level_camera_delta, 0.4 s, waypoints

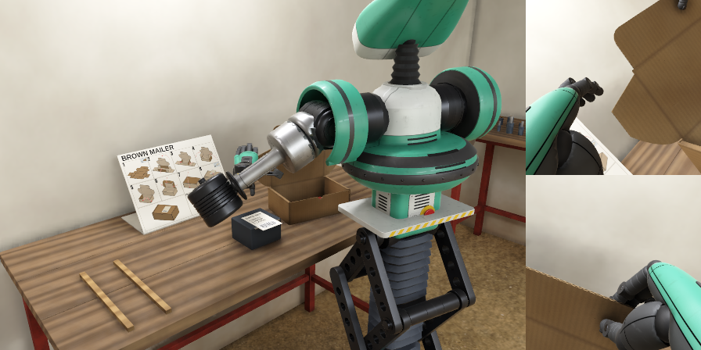R 168 419 1645, -56 81 20, -38 -46 80, 0, tips 16 39 124, 21 52 125, 5 50 125, -12 48 122, -27 50 109. L -46 526 1470, 2 71 70, -3 70 -71, 96, tips 15 34 109, 21 -127 110, 4 -127 111, -13 -128 107, -30 -123 86. Base. Camera 1559, -1 34 94, 100 3 0

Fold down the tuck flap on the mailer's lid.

R506509485532501515500t503525488i499486494m500492496r501495498l500499500 L501500500t500487509i500521514m500521514r500521514l502518516 B500500500
